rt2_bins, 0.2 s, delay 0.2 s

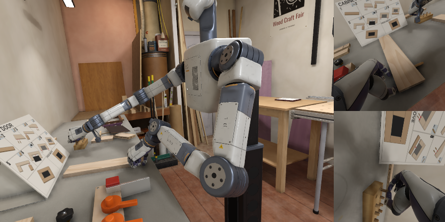R 748 -450 55, 34 -75 -57, 91 42 0, 0, tips 18 36 106, 19 54 108, 7 44 70, -10 40 62, -21 39 56. L 397 -57 15, -2 -34 -94, -100 6 0, 19, tips 15 -23 124, 15 -70 125, 6 -44 74, -10 -40 66, -22 -39 59. Base. Camera 428 682 386, -24 -95 -18, -96 26 -8

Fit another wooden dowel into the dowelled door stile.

0 106 142 129 150 131 122 255 128 128 128 128 128 127 128 128 127 128 128 127 128 128 127 128 128 128 128 128 128 203 128 128 128 128 128 128 128 128 128 128 128 128 128 128 128 128 128 128
